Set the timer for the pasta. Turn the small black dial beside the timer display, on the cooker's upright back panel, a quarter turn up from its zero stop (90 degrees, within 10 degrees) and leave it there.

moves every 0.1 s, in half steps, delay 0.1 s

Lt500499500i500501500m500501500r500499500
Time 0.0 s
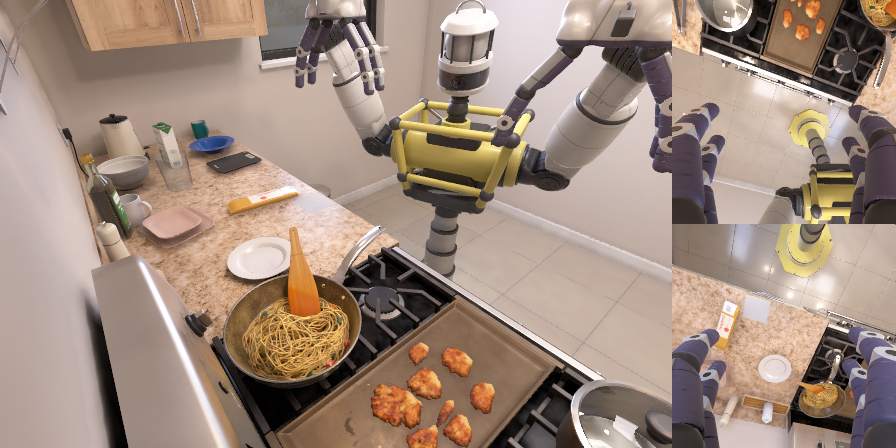C532 R500545507500600500583500445202t529383735i529616735m471616735r471384735e493518610 L603552394500600500417500555202t529617735i529383735m471383734r471617735e675526468

L490502499500498502500t500488500i500512500m500512500r500488500
L473506498499494506500i500512500m500512500r500488500e504510485
L451512495500490512500t500490500i500511500m500511500r500489500e510518472
L434516492501488518500t500494500i500511500m500511500r500489500e511522466
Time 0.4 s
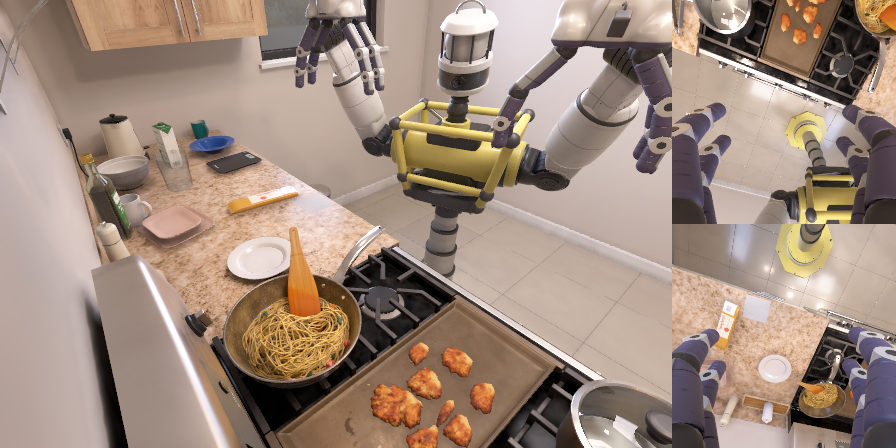C532 R500545507500600500583500445202t529383735i529616735m471616735r471384735e493518610 L599553394497600499415498553185t529605735i529395735m471395735r471605735e675527466

L418520492500484524500t500495500i500511500m500511500r500489500e514524458
L410522491500482526500t500494500i500511500m500511500r500489500e518530459
L404522490500480528500t500493500i500511500m500511500r500489500e519526465
L401522488498480531500t500492500i500511500m500511500r500489500e521524467
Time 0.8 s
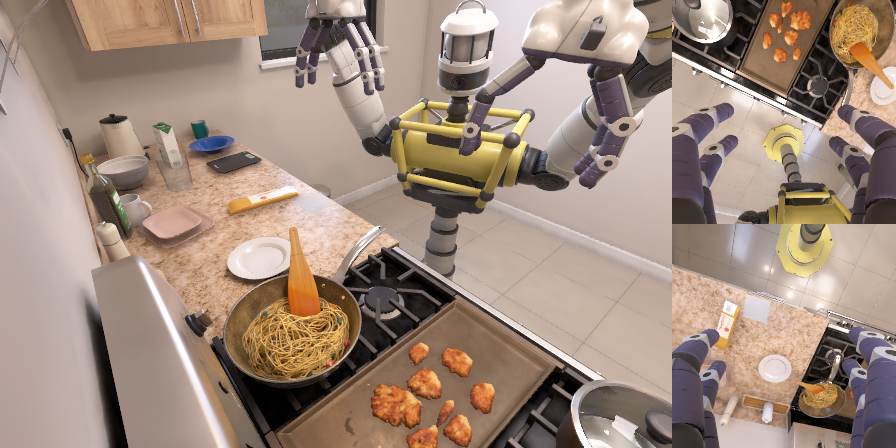C532 R500545507500600500583500445202t529383735i529616735m471616735r471384735e493518610 L580558392482598497410484541164t529597735i529408735m471408735r471592735e676532458

L402524490498482531500t500492500i500511500m500511500r500489500e524520472
L403522488498482531500t500492500i500511500m500511500r500489500e523514480
L401524486499480533500t500491500i500511500m500512500r500489500e524508484
L401524486499480533500t500491500i500512500m500512500r500489500e525508488
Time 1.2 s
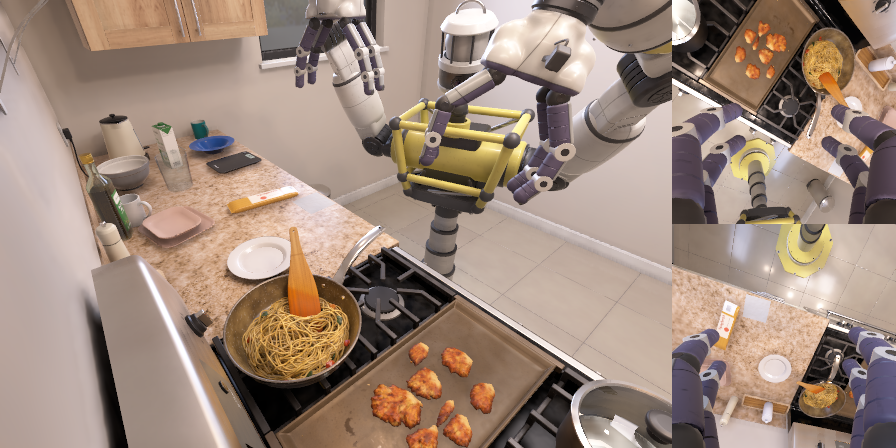C532 R500545507500600500583500445202t529383735i529616735m471616735r471384735e493518610 L558563389464593493409467527139t529587735i529422735m471422735r471578735e676536453

L401524484497480533500t500491500i500512500m500512500r500488500e521506489
L403524484497482533500t500491500i500512500m500512500r500488500e519506489
L403526484497482533500t500490500i500512500m500512500r500488500
L404526482496480531500t500490500i500512500m500512500r500488500
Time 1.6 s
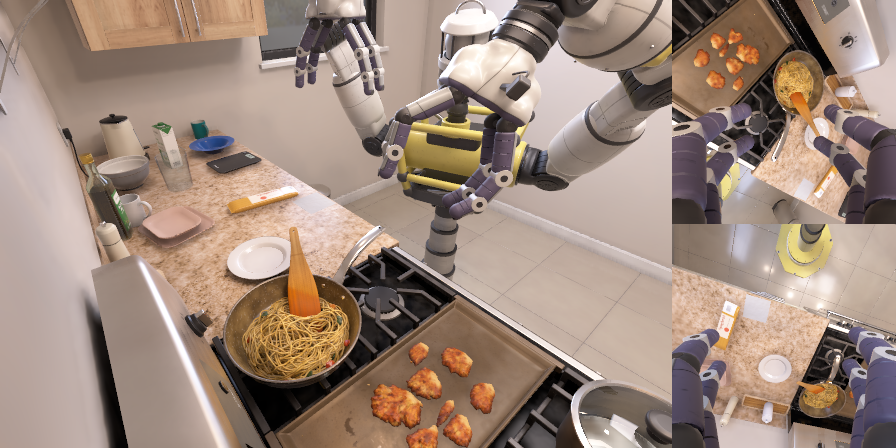C532 R500545507500600500583500445202t529383735i529616735m471616735r471384735e493518610 L535568386448584485415449514112t529575735i529437735m471437735r471563735e676538452

L404528480498480531500t500489500i500512500m500512500r500488500
L402528480496480531500t500489500i500512500m500512500r500488500
L404528478496480531500t500488500i500511500m500511500r500488500
L404526478496480531500t500488500i500505500m500505500r500494500e480512491
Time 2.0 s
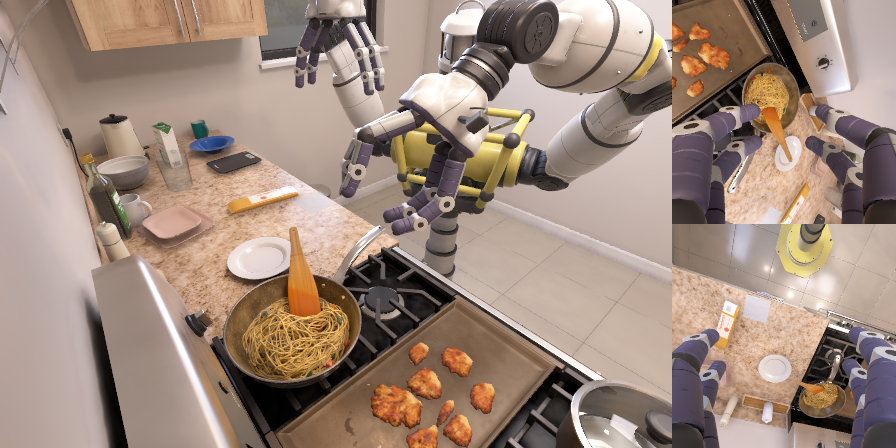C532 R500545507500600500583500445202t529383735i529616735m471616735r471384735e493518610 L513573381435572476425434502084t529560735i529451735m471452735r471549735e672540450

L403528474496480531500t500488500i500504500m500504500r500496500e471512492
L403532474496480531500t500493500i500501500m500501500e460510502
L405530472496478531500t500492498i500514497m500514497r500486497e452514501
L407530469496478529500t500495500i500501500m500501500r500499500e445520500
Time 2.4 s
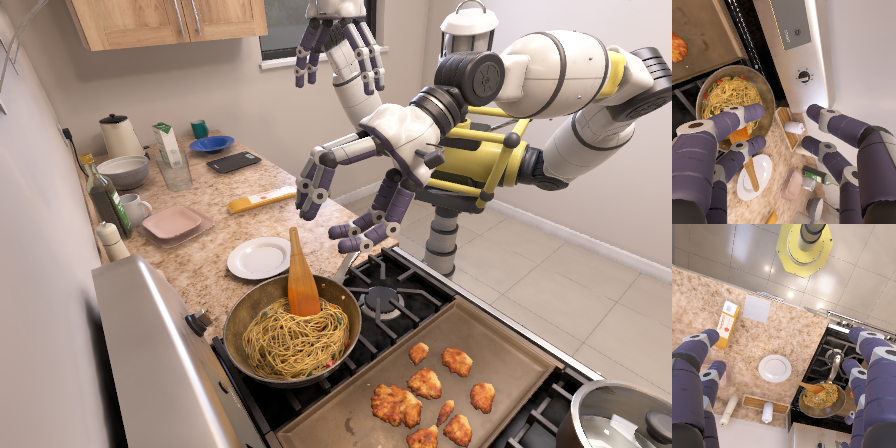C532 R500545507500600500583500445202t529383735i529616735m471616735r471384735e493518610 L492579375427558465441420492066t529547735i529456735m471457735r471543735e663543449

L408530465496480529500t500490498i500513497m500512497r500488497e436526501
L405534461494480529500t500499500i500494501m500494501r500506501e426532505
L411532460494480529500t500501500e423532509
L422528463496482527500e425530513
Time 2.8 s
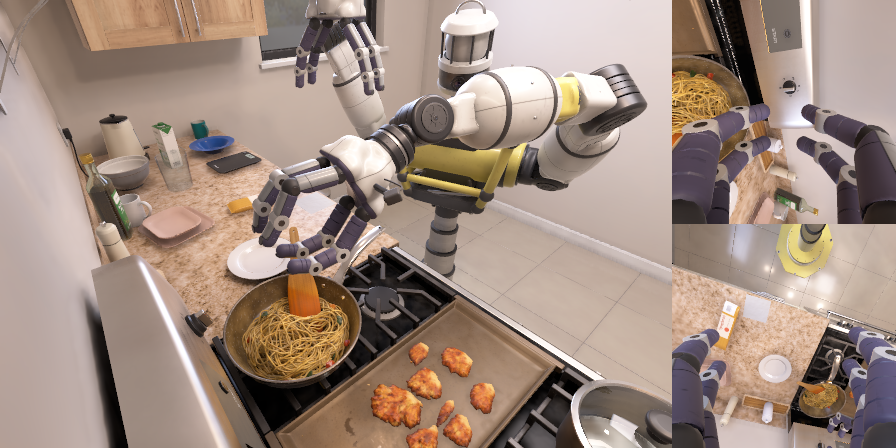C532 R500545507500600500583500445202t529383735i529616735m471616735r471384735e493518610 L471585366423543453459410485052t529541734i529463733m471463733r471537733e649551448

L441520470495484521500t500501501e435526514
L452514473496488517500e445526510
L464512477496490513500e459522508
L477508481497492508500e472518504
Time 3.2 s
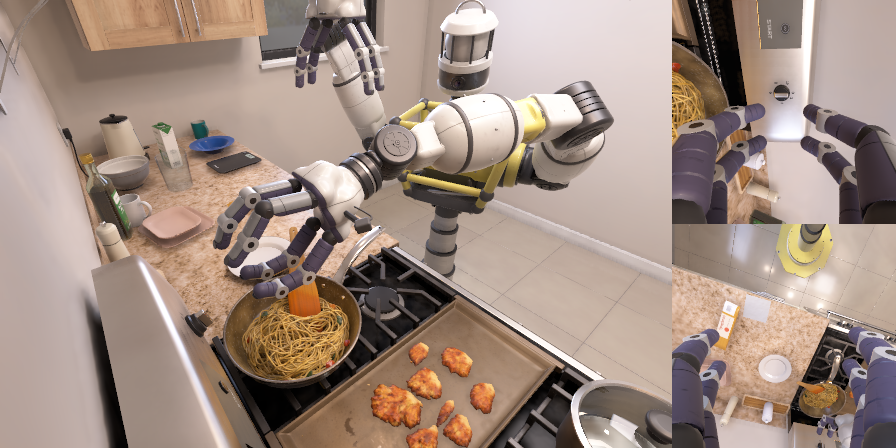C532 R500545507500600500583500445202t529383735i529616735m471616735r471384735e493518610 L459589360423532445473405482060t529543735i529457734m471458734r471542734e635559449

L488504490497496507500e484510502
hold
hold
hold
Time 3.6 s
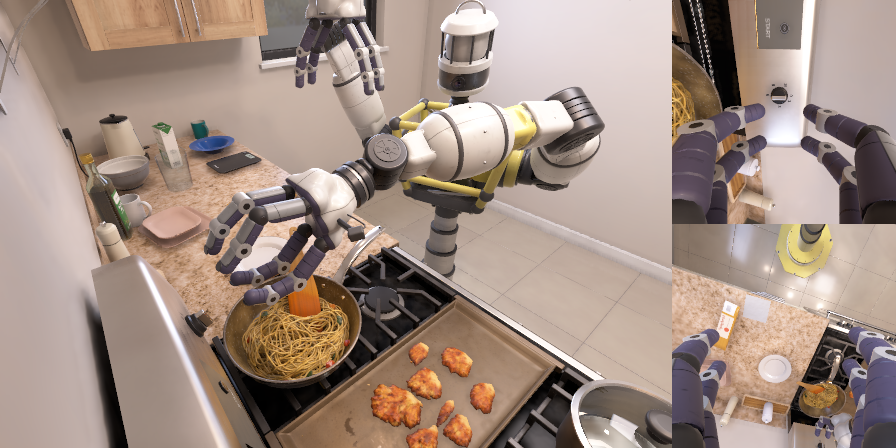C532 R500545507500600500583500445202t529383735i529616735m471616735r471384735e493518610 L457590358423529443477404482060t529542735i529457734m471458734r471542734e631562449

L498502498t500498500i500501500m500501500r500499500
L493508491t500495500i500504500m500504500r500495500e490518489
L484516484500498500500t500495500e483538480
L474524474t500496500i500504500m500504500r500495500
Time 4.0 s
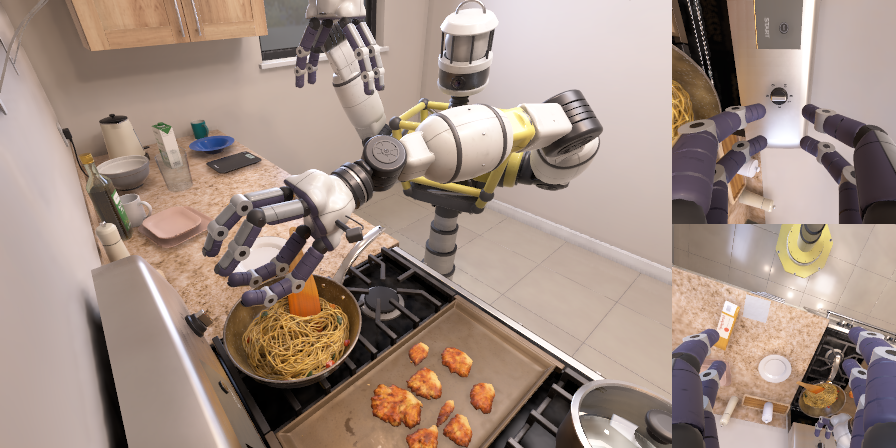C532 R500545507500600500583500445202t529383735i529616735m471616735r471384735e493518610 L456591357424529442477404482054t529539735i529459734m471460734r471540734e630563448

L467524468500498500500t500497499i500503499m500503499
L467520468t500491497i500512497m500512497r500488497
L470514472498498502500t500497499i500503499m500503499r500497499
L474510477t500491498i500512497m500512497r500487496
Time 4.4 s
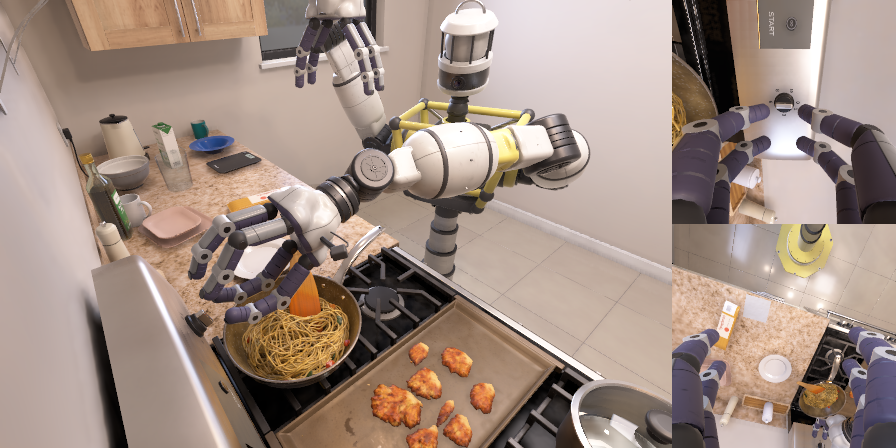C532 R500545507500600500583500445202t529383735i529616735m471616735r471384735e493518610 L449596351425531442476405481039t529532733i529468733m471468733r471531733e622575446

L479508481t500501501i500500501m500500501r500499501
L484506486t500492498i500514497m500513497r500486497
L489504492t500501501i500499501m500499501r500501501
L495500495498498500500t500491497i500513496m500512496r500488496
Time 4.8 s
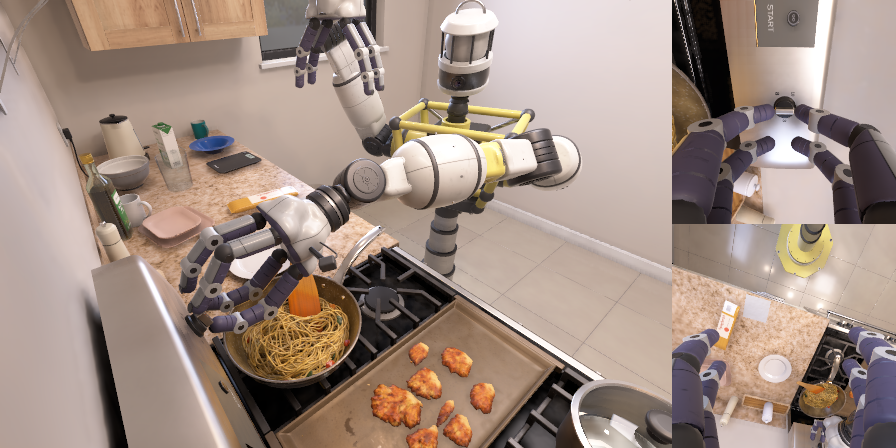C532 R500545507500600500583500445202t529383735i529616735m471616735r471384735e493518610 L445597347425530442476405482028t529528732i529474732m471476731r471522731e615583446

Lt500504502i500494503m500492503r500510503
Lt500505503i500494504
Lt500506503i500493503m500497504r500503504
Lt500501500i500499500m500500501r500501501
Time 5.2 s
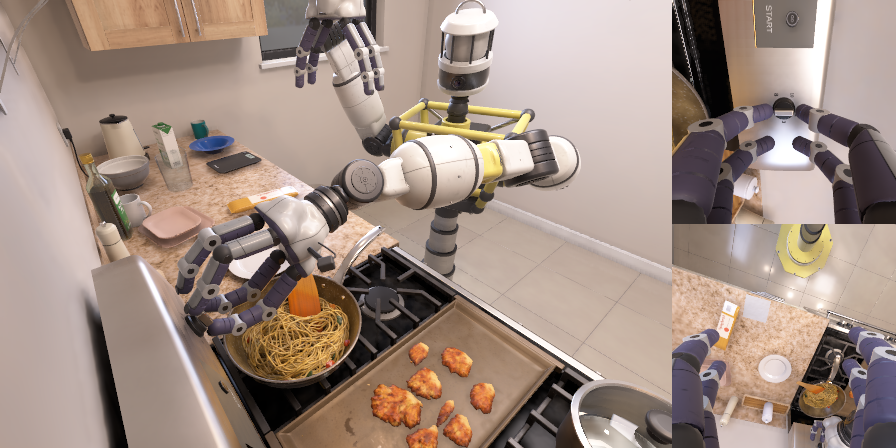C532 R500545507500600500583500445202t529383735i529616735m471616735r471384735e493518610 L445597347425530441476404482037t529531735i529469735m471471734r471529734e614583447

Lt500487496i500519494m500516495r500484495
Lt500494499i500506499m500504500r500496500
Lt500490501i500499501
Lt500503501i500497501m500499503r500501503
